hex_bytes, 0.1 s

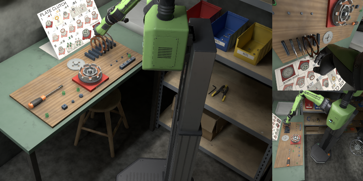R -177 1291 1901, -43 43 79, -45 66 -60, 13, tips 15 33 124, 23 61 125, 7 61 125, -10 40 66. Base. Camera 2317, 3 69 73, 100 -4 0

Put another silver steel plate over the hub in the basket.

82F7CE84377886989BDCD800800800800800800800800800800800800800800800
